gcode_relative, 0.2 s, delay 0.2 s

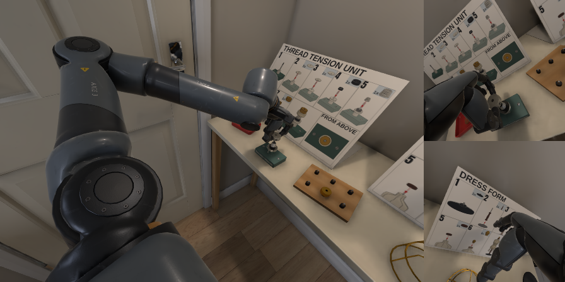R 592 -162 227, 0 0 -100, 88 -48 0, 96, tips 17 -13 122, 29 106 123, 6 107 125, -18 107 121. L 547 261 84, -1 -1 -100, -100 4 1, 14, tips 17 -26 108, 26 -67 108, 6 -45 64, -13 -42 57. Camera 105 63 471, 49 55 -67, 75 -66 0

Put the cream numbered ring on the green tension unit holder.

T2 G91 G1 X0.5 Y0.5 Z-4.3 A0.0 B0.0 C0.0 S0.0
